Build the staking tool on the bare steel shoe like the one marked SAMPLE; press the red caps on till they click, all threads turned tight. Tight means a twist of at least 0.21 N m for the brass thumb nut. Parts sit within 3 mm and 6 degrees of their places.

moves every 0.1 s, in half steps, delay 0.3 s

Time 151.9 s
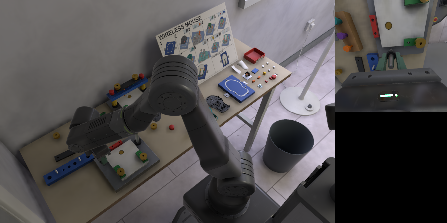C551 R432723375500600500562500421026e498604352

hold
hold
hold
R502498500500500500510
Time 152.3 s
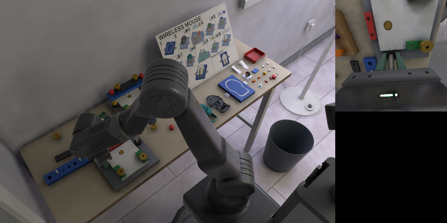C551 R432730375500600500562500421026e494607353

hold
hold
hold
R504490500
R506476503
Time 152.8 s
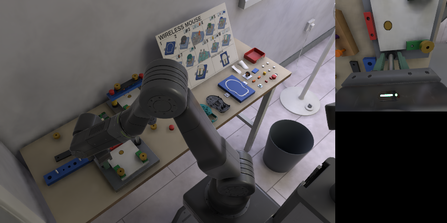C551 R432730375501600500562500421035e494607353

R521462508
R546454519
R575454528500500502505
R603460535
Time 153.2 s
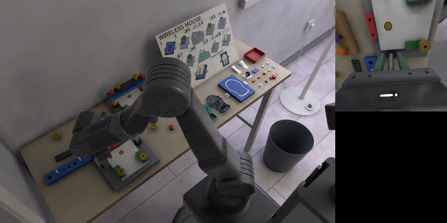C551 R432728375500600500562500421036e496606353

R617466537
R619470535
R621476533
R623484535
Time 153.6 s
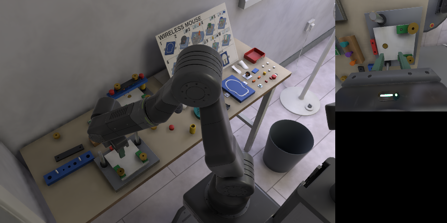C551 R450718382499600500562500421041e512599354

R623492537
R620496541
R618498547
R617500553
